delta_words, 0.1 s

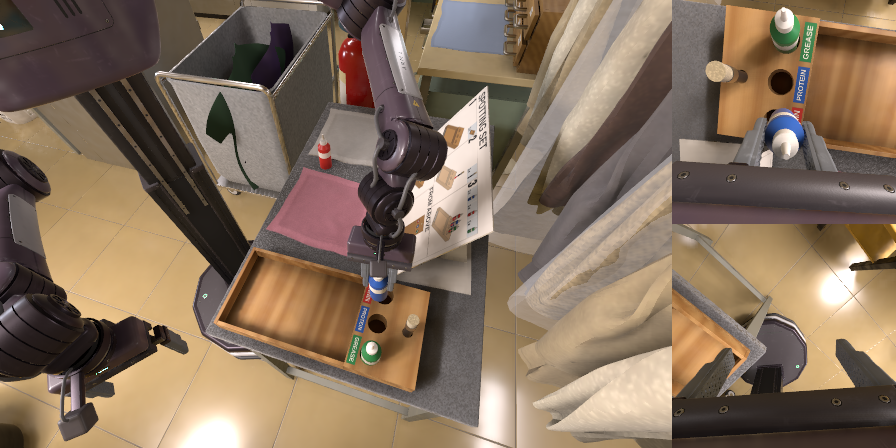R -340 521 85, 0 100 0, -85 0 -52, 110. L 51 559 241, -1 97 -22, -97 5 25, 37. Base. Camera 701, -5 83 56, 100 6 0

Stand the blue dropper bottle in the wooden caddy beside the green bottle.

R right 0 tipaway 0 L right 3 down 9 near 44 tipnear 1 ccw 9 tipleft 2 close 5 B500500500
